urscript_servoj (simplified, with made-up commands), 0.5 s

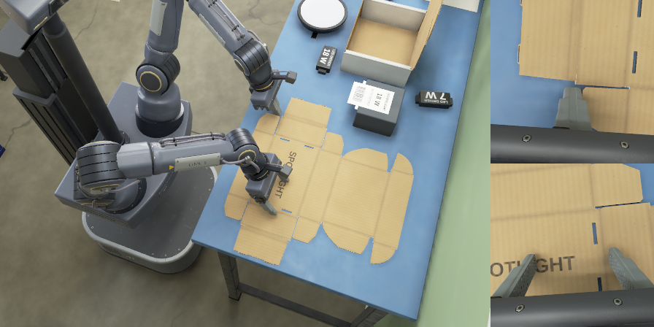R joints -21 28 9 89 -41 55 45, 545 -67 18, 43 0 -90, 1 -100 0, 90. L joints 4 9 24 106 -35 57 33, 454 180 17, 34 0 -94, 0 -100 0, 0. Torso joints 290. Base. Camera 676 -559 1197, -19 41 -89, 93 36 -3
right: servoj([-0.3649, 0.4879, 0.1555, 1.5516, -0.7107, 0.9646, 0.7822])
right: rq_move(47)
left: servoj([0.0780, 0.1585, 0.4225, 1.8546, -0.6046, 0.9919, 0.5723])
left: rq_move(255)
set_torso([0.290])
set_base([0.000, 0.000, 0.0000])

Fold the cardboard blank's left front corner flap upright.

right: servoj([-0.3610, 0.4968, 0.1541, 1.5557, -0.7078, 0.9585, 0.7832])
right: rq_move(46)
left: servoj([0.1412, 0.1115, 0.4418, 1.7993, -0.3187, 0.9588, 0.4183])
set_base([0.000, 0.000, 0.0003])
